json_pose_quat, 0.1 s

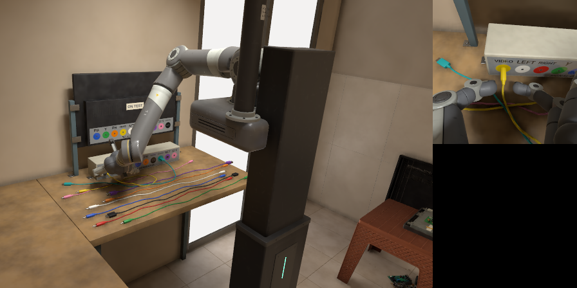R 631 207 51, 79 -3 -61, -1 -100 4, 25, tips 0 -25 158, 30 122 160, 0 23 160, -30 122 160. Base. Camera -624 775 675, 69 -65 -33, -66 -74 8
{"arm": {"position": [0.631, 0.207, 0.051], "rotation": [0.019, 0.898, 0.002, 0.439], "gripper": 0.025, "thumb": [0.000, -0.025, 0.158], "index": [0.030, 0.122, 0.160], "middle": [0.000, 0.023, 0.160], "ring": [-0.030, 0.122, 0.160]}, "base": [0.000, 0.000, 0.000]}

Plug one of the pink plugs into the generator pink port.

{"arm": {"position": [0.624, 0.200, 0.069], "rotation": [0.029, 0.905, -0.022, 0.423], "gripper": 0.023, "index": [0.030, 0.125, 0.157], "ring": [-0.030, 0.125, 0.156]}}
